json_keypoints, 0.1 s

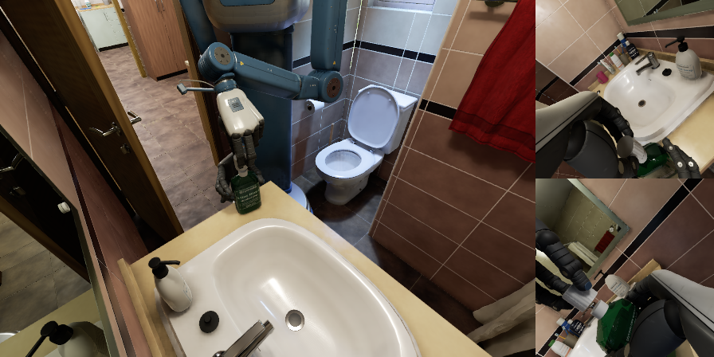R 528 -7 120, 83 55 -8, 56 -83 -1, 91, tips 22 9 179, 29 126 180, 6 117 178, -17 122 173, -40 146 146. L 525 -6 237, 0 1 -100, -82 -58 0, 31, tips 22 -39 176, 34 -92 178, 9 -92 177, -15 -61 79, -31 -59 72. Camera 1112 163 699, -73 -11 -68, -10 99 -5
{"right": {"points": [428.5, -73.6, 129.0, 496.9, 39.3, 120.4, 558.9, -53.4, 119.5], "thumb": [21.7, 8.9, 178.6], "index": [29.1, 126.1, 180.2], "middle": [5.5, 117.3, 178.1], "ring": [-17.2, 121.9, 172.7], "little": [-39.7, 146.3, 146.2]}, "left": {"points": [525.2, -7.0, 357.4, 503.9, -20.8, 237.4, 545.7, 8.9, 237.5], "thumb": [21.8, -39.0, 176.3], "index": [33.6, -91.5, 178.1], "middle": [9.2, -91.5, 177.5], "ring": [-14.7, -61.0, 79.1], "little": [-31.3, -59.1, 71.8]}}

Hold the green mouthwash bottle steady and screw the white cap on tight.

{"right": {"points": [428.5, -73.8, 129.0, 501.1, 32.9, 120.3, 554.7, -47.3, 119.4], "thumb": [20.9, 20.9, 178.7], "index": [29.1, 126.3, 180.1], "middle": [5.8, 106.7, 176.3], "ring": [-17.3, 122.4, 172.6], "little": [-39.5, 145.7, 146.0]}, "left": {"points": [524.8, -6.6, 341.5, 509.7, -16.1, 221.4, 539.4, 5.0, 221.6], "thumb": [23.5, -61.0, 170.3], "index": [31.7, -79.9, 175.0], "middle": [8.8, -80.9, 173.4], "ring": [-15.1, -61.5, 78.8], "little": [-30.7, -59.1, 71.8]}}
